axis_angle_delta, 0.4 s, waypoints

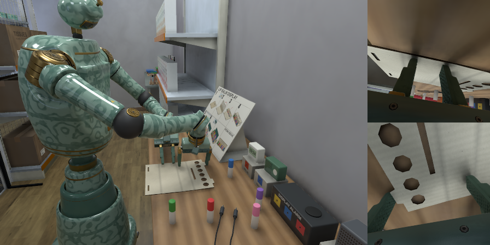R 530 -105 19, -8 22 -97, -99 -15 5, 110. L 419 -88 18, 10 -68 -73, 99 15 0, 36. Base. Camera 491 -956 506, 0 94 -33, 100 0 -1

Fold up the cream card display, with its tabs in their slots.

right position: -0.1 0.2 2.2; rotation: 0.44 0.78 -0.45 11.6
left position: 0.1 0.1 -2.0; rotation: 0.94 0.29 0.20 2.1; gripper: 3.6
base: 0.0 0.0 0.0
